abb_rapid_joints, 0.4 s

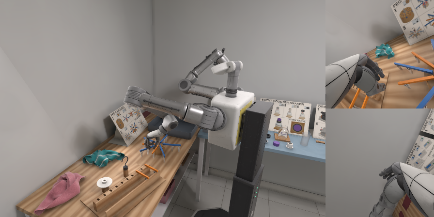R joints 90 10 47 131 -54 -98 65, 440 -542 653, 95 -30 8, -24 -88 -42, 104, tips 9 -10 133, 25 112 135, 7 113 135, -11 113 131. L joints 98 50 -112 131 -127 90 -35, 472 225 141, 7 8 -99, -78 -61 -10, 14, tips 16 -35 134, 26 -66 135, 7 -66 135, -11 -43 71. Torso joints 774. Base. Camera -325 1138 893, 57 -74 -36, -79 -61 0
T_ROB_R: MoveAbsJ [90.0,10.0,47.3,130.9,-54.1,-97.9,64.9], vmax, fine, tool0;
T_ROB_R: g_MoveTo 103.7;
T_ROB_R: Set_thumb [8.8,-10.0,133.1];
T_ROB_R: Set_index [24.9,112.3,134.9];
T_ROB_R: Set_middle [6.5,112.7,135.3];
T_ROB_R: Set_ring [-11.4,113.1,131.3];
T_ROB_L: MoveAbsJ [97.8,50.5,-112.4,131.3,-126.9,89.9,-34.6], vmax, fine, tool0;
T_ROB_L: g_MoveTo 14.4;
T_ROB_L: Set_thumb [16.1,-35.4,133.9];
T_ROB_L: Set_index [25.8,-65.8,135.2];
T_ROB_L: Set_middle [7.0,-66.3,135.4];
T_ROB_L: Set_ring [-10.7,-43.4,71.0];
Set_torso [774.2];
Set_base [0.0,0.0,0.0];

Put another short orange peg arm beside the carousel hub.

T_ROB_R: MoveAbsJ [90.0,10.0,47.3,130.9,-54.2,-97.9,64.9], vmax, fine, tool0;
T_ROB_R: Set_thumb [8.8,-9.9,133.1];
T_ROB_R: Set_index [24.9,112.2,134.9];
T_ROB_L: MoveAbsJ [93.4,66.1,-114.8,131.3,-117.9,93.6,-20.8], vmax, fine, tool0;
T_ROB_L: Set_thumb [16.2,-35.3,133.9];
T_ROB_L: Set_middle [6.9,-65.8,135.4];
T_ROB_L: Set_ring [-10.8,-43.4,71.1];
Set_base [0.1,0.1,0.0];
